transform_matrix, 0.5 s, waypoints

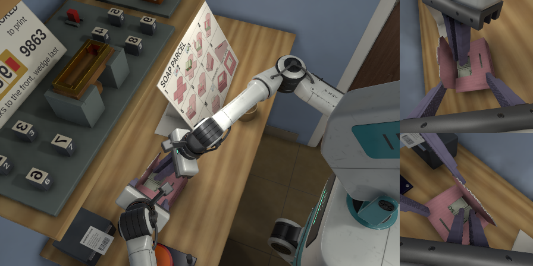R 584 49 65, 48 28 -83, 63 -77 11, 12. L 570 117 79, 32 -52 -79, -92 3 -39, 93. Base. Camera 262 387 980, 26 -48 -84, -89 -46 -1
right matrix: 0.606 0.631 0.485 0.584 0.572 -0.769 0.284 0.049 0.552 0.105 -0.827 0.065; gripper: 0.012
left matrix: -0.228 -0.919 0.322 0.570 -0.856 0.031 -0.517 0.117 0.465 -0.393 -0.793 0.079; gripper: 0.093
base: 0.000 0.000 0.000

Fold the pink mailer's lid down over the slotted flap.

right matrix: 0.476 0.835 0.276 0.586 0.722 -0.550 0.421 0.062 0.503 -0.001 -0.864 0.056; gripper: 0.008
left matrix: -0.230 -0.916 0.329 0.572 -0.860 0.033 -0.508 0.118 0.455 -0.400 -0.796 0.069; gripper: 0.094
